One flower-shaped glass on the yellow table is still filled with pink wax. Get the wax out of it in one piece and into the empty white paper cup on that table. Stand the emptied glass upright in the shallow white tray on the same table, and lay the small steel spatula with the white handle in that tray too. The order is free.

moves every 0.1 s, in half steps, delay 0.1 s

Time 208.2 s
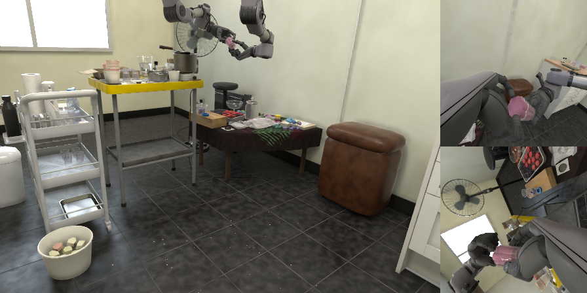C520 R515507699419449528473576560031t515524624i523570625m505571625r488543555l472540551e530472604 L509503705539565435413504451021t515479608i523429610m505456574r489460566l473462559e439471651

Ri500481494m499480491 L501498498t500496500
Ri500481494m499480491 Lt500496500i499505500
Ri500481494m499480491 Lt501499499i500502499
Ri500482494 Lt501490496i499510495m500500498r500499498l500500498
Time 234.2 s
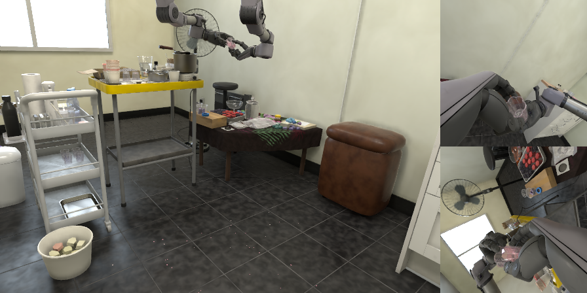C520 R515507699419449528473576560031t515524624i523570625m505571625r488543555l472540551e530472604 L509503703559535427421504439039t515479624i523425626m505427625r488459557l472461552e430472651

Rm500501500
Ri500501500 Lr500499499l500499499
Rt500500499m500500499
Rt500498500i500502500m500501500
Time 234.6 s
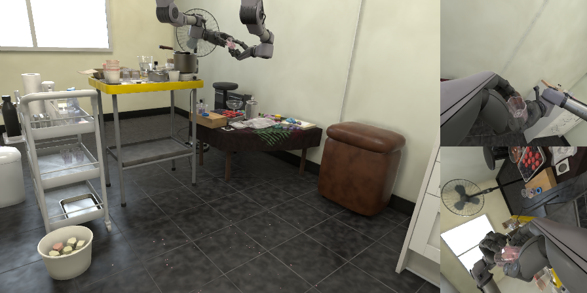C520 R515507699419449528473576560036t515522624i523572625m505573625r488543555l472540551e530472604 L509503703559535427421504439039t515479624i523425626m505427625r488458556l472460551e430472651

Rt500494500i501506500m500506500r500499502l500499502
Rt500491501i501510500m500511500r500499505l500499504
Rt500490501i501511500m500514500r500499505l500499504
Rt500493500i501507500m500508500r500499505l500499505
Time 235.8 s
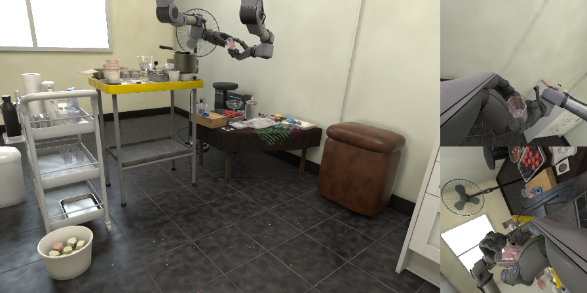C520 R515507699419449528473576560058t515510624i524583625m505584625r489540566l473538559e530473604 L509503703559535427421504439039t515479624i523425626m505427625r488457555l472460551e430472651

L465472529503502500500
L444462535504504501500
L424478516512510501500
L407502489519518502500
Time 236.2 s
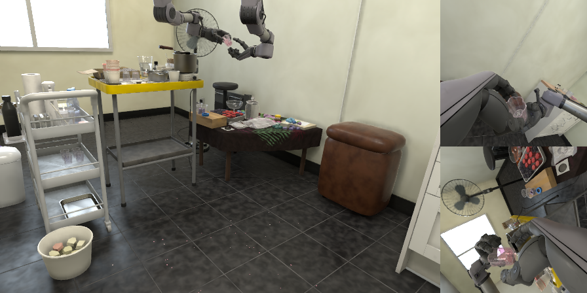C520 R515507699419449528473576560058t515510624i524583625m505584625r489540566l473538559e530473604 L502498708558536427420505440039t515479624i523425626m505427625r488457555l472460551e424472655

L399522467520522503500
L400526462522524504500
L398530461523524506500
L400528462523524506500
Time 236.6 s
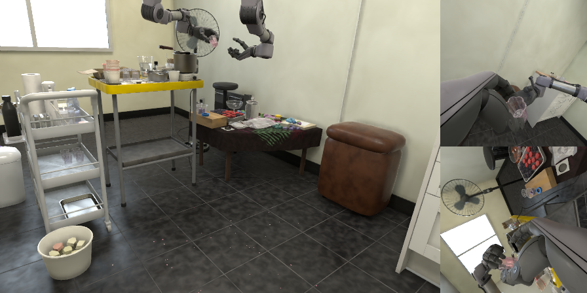C520 R515507699419449528473576560058t515510624i524583625m505584625r489540566l473538559e530473604 L482501703546548426412511453039t515479624i523425626m505427625r488457555l472460551e408471654

L400530460522524504500
L400530460521524506500
L401530461521524506500
L398532461522526507500
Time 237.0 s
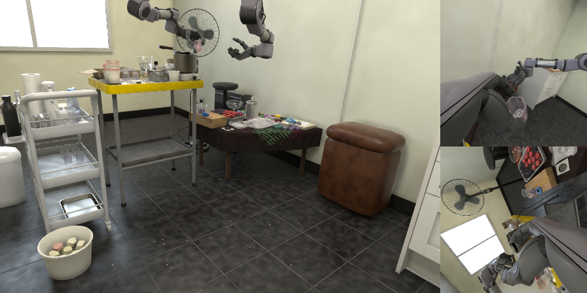C520 R515507699419449528473576560058t515510624i524583625m505584625r489540566l473538559e530472604 L460508695532562428406514470039t515479624i523425626m505427625r488457555l472460551e393468651

L400532462521526506500
L402532464521526506500
L402532464519526505500
L402532464519528505500
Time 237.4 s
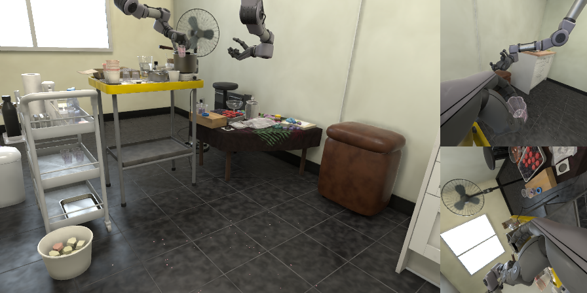C520 R515507699419449528473576560058t515510624i524583625m505584625r489540566l473538559e530472604 L436516687514575436401512493039t515479624i523425626m505427625r488457555l472460551e375460646

L400534465520528503500
L399536467520528503500
L398536468520526503500
L398536471519526502500
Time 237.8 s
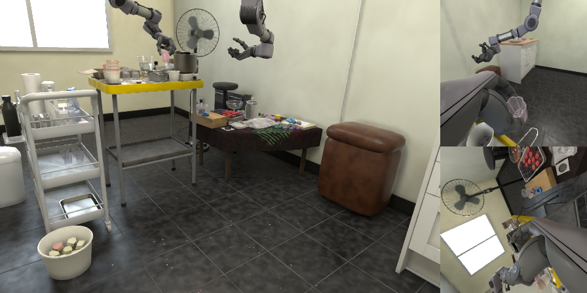C520 R515507699419449528473576560058t515510624i524583625m505584625r489540566l473538559e530472604 L417523681502583445401510511039t515479624i523425626m505427625r488457555l472460551e367455644

L400536472519526502500
L400538472519528502500
L398538471517528501500
L398538471517526501500
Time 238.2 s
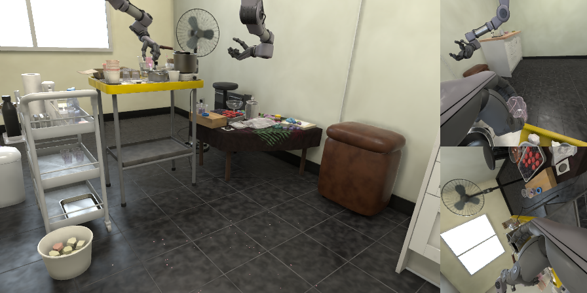C520 R515507699419449528473576560058t515510624i524583625m505584625r489540566l473538559e530472604 L396531675492590457405506531039t515479624i523425626m505427625r488457555l472460551e359448641

L403536472516524500500
L408534474514522501500
L434524481510516500500
L459514488507512501500
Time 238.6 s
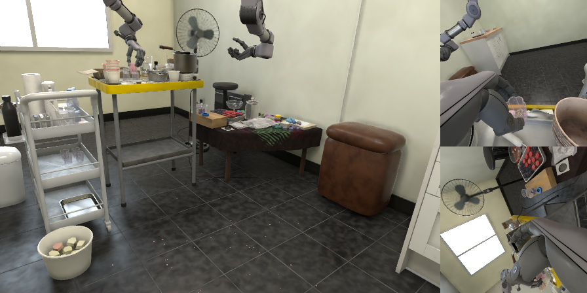C520 R515507699419449528473576560058t515510624i524583625m505584625r489540566l473538559e530472604 L373539669485594471413501549039t515479624i523425626m505427625r488457555l472460551e354442638

L479508494
hold
hold
hold
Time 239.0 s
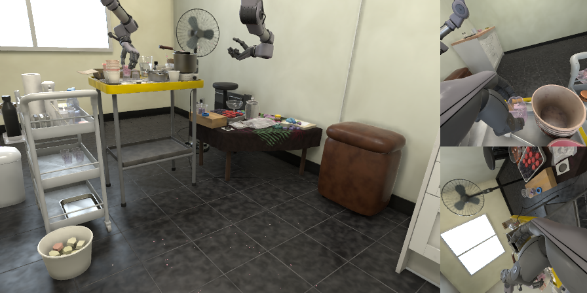C520 R515507699419449528473576560058t515510624i524583625m505584625r489540566l473538559e530473604 L369541668484595473414500552039t515479624i523425626m505427625r488457555l472460551e353442638

hold
L496510502
L492520504
L491534505
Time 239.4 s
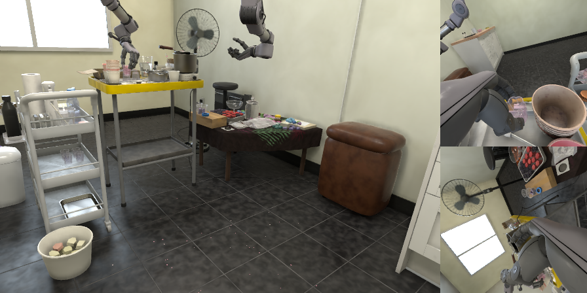C520 R515507699419449528473576560058t515510624i524583625m505584625r489540566l473538559e530472604 L369542668484595473414500552039t515479624i523425626m505427625r488457555l472460551e354443638

L489542507
L492538504
L496526502502502501500
L497518500
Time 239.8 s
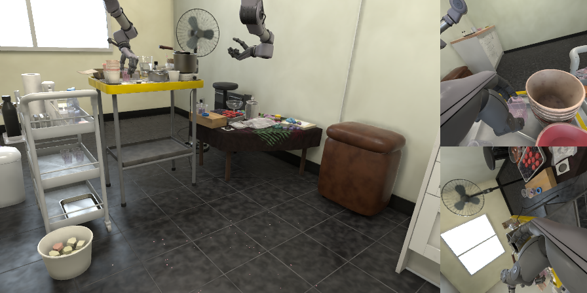C520 R515507699419449528473576560058t515510624i524583625m505584625r489540566l473538559e530473604 L367550670484595473414501552039t515479624i523425626m505427625r488457555l472460551e362451640

L500514500
L502508501
hold
hold
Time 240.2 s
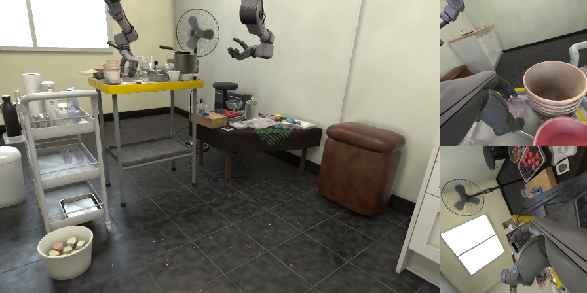C520 R515507699419449528473576560058t515510624i524583625m505584625r489540566l473538559e530473604 L367552670484595474415500552039t515479624i523425626m505427625r488457555l472460551e364453640

hold
Lt501492499i500505499m500503499
Lt499500500i500500501m500501500
Lt500501500i500499500m500499500
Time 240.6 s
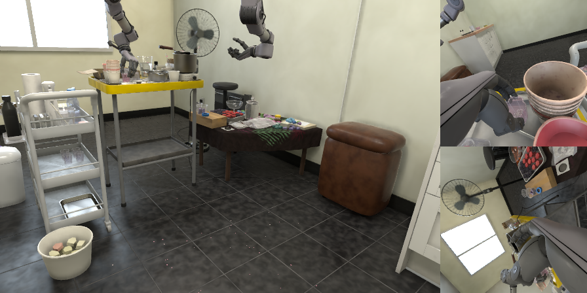C520 R515507699419449528473576560058t515510624i524583625m505584625r489540566l473538559e530472604 L367552670484595474415500552039t515480624i523425626m505427625r488457555l472460551e364453640

Li500499500
Lt501500500m500499500
Lt500501500i500499500m500498500
Lt500505500i500495500m500495500r500500501
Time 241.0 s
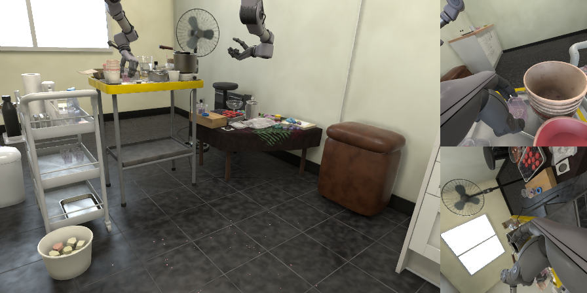C520 R515507699419449528473576560058t515510624i524583625m505584625r489540566l473538559e530473604 L367552670484595474415500552042t515482624i523423626m505425625r488457555l472460551e364453640

Lt500507500i501494500m500494500r500502505l500501504
Lt500505500i500496500r500503506
Lr500503507l500501504
Lr500501506l500501504
